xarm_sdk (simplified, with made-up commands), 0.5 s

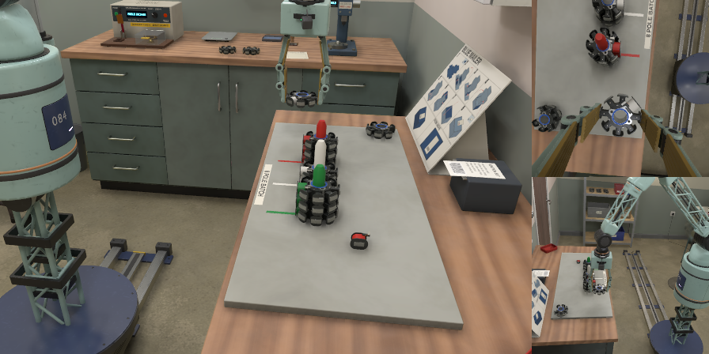R 758 163 997, 0 1 -100, -100 5 0, 86. Base. Camera 807 -1071 1384, -10 88 -46, 99 12 1
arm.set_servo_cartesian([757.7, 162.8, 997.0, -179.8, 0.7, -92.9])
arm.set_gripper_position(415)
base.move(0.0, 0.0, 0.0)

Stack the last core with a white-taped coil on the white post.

arm.set_servo_cartesian([786.6, 23.4, 1022.6, -179.9, 0.0, -113.8])
arm.set_gripper_position(369)
